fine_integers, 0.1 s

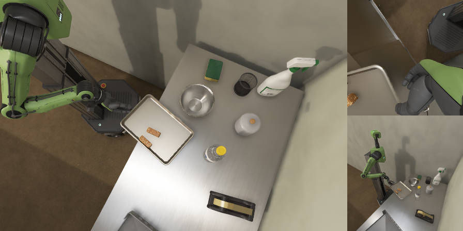R 332 -276 10, 97 -11 -24, -24 0 -97, 42, tips 15 18 125, 21 75 126, 4 76 125, -12 76 122. Camera 543 -582 1024, 1 26 -97, 100 0 1
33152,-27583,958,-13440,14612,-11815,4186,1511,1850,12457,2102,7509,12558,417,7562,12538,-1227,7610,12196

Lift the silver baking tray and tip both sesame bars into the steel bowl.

34949,-29249,776,-13209,14670,-12146,3216,1511,2350,12457,2102,6909,12558,417,7062,12537,-1227,7010,12196
